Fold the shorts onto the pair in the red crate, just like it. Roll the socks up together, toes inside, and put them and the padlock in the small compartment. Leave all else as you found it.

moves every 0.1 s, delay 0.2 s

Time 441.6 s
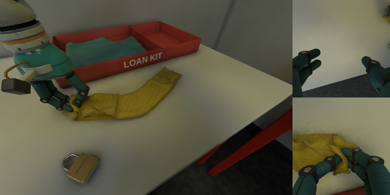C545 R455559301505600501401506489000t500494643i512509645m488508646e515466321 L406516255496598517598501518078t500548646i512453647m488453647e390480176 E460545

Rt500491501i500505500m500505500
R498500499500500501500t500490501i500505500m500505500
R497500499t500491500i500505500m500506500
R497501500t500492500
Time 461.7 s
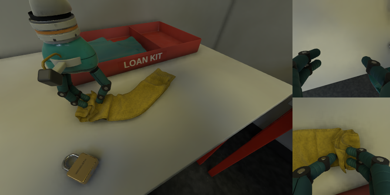C545 R466557303503600500401503489020t500481646i512518647m488518647e526460327 L406516255496598517598501518078t500548646i512453647m488453647e390480176 E460545

R501501500501500488500m500503500
Ri500504500
R501501500501500498500t500499500m500502500
hold
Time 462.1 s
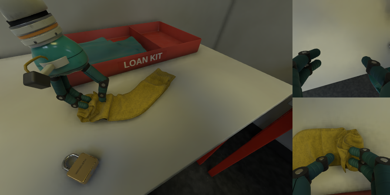C545 R467556303522598502403522489027t500478646i512523646m488521647e516461322 L406516255496598517598501518078t500548646i512453647m488453647e390480176 E460545

Ri500501500
hold
R500499500500500499500i500500501
R499495500500500496500
R498492500500500496500t500499500m500501500
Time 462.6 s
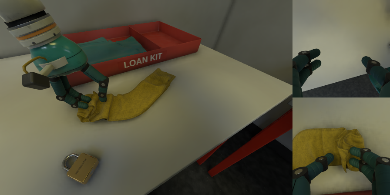C545 R467556303523597503403523489029t500477646i512524646m488523646e516461321 L406516255496598517598501518078t500548646i512453647m488453647e390480176 E460545

R498491499501500497500
R497491498t500499500
R494492498500500500500i500499500
R492494499t500499500
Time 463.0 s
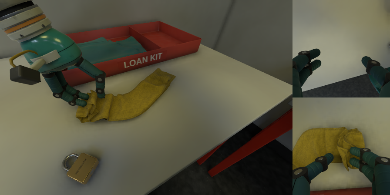C545 R467553303528596504405528489030t500477646i512524647m488523647e513460320 L406516255496598517598501518078t500548646i512453647m488453647e390480176 E460545

R492496498500500502500
R494498498
R497499500500500501500
hold
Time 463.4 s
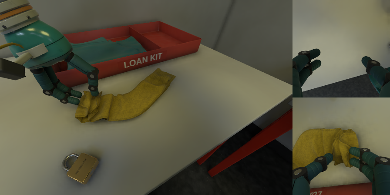C545 R463551302526597504404526489031t500476646i512523647m488523647e512459319 L406516255496598517598501518078t500548646i512453647m488453647e390480176 E460545

hold
hold
R498501498499500502500t500498500i500503500m500502500
R495502497499500504500t500496500i500504500m500504500e500497500
R494502497500500504500t500496500i500504500m500504500
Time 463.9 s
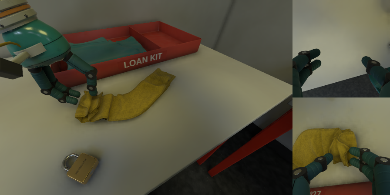C545 R463550302525597504404526489031t500476646i512523647m488523647e512459319 L406516255496598517598501518078t500548646i512453647m488453647e390480176 E460545

R494503498500500504500i500503500
R495505499499500504500t500497500i500504500m500503500
R497507499499500504500t500497500m500503500
R499508499500500504500t500497500i500503500m500503500
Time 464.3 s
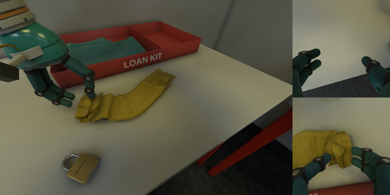C545 R460552301520598503403520489039t500472646i512527647m488527647e512459319 L406516255496598517598501518078t500548646i512453647m488453647e390480176 E460545

R499509500500500503500t500497500i500503500m500503500
R499509500500500502500
R499509500500500502500t500498500m500502500
R500509500
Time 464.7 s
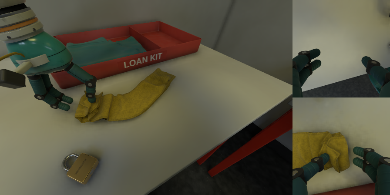C545 R459555300514599502402515489045t500468646i512531647m488531647e513461320 L406516255496598517598501518078t500548646i512453647m488453647e390480176 E460545

R501508500500500501500t500502500i500498500m500499500
R501505500t500502500i500499500
R502502501500500499500t500504500i500497500m500496500
R503501501t500505499i500496499
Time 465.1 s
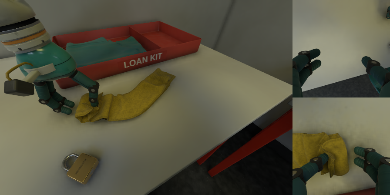C545 R459559300512599502401513489048t500467646i512532647m488532647e514463320 L406516255496598517598501518078t500548646i512453647m488453647e390480176 E460545

R503501500500500499500t500510498i500492498m500493499
R503501500500500499500t500514496i500488497m500490497
R502500500500500498500t500512497i500489498m500490498
R502500500t500513496i500489498m500489498
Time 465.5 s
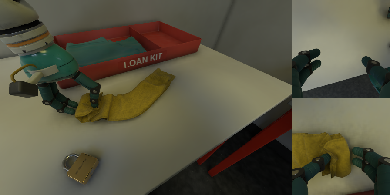C545 R460559300514599502402514489038t500473645i512527646m488528646e514463320 L406516255496598517598501518078t500548646i512453647m488453647e390480176 E460545

R502500500500500498500i500491499m500491499
R502500501t500507499m500493499
R502500500500500498500t500503501m500496500
R502500500t500500502i500499501m500498501
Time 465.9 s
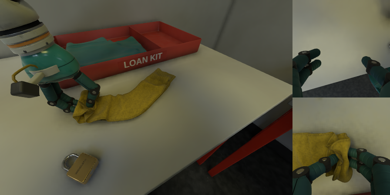C545 R461559300516599502402516489010t500488641i512514644m488515644e513464320 L406516255496598517598501518078t500548646i512453647m488453647e390480176 E460545

R502500500501500498500
R503500501501500498500
R503500501500500498500t500501500i500498500m500498500
R502500500500500498500t500504499i500496499m500496499
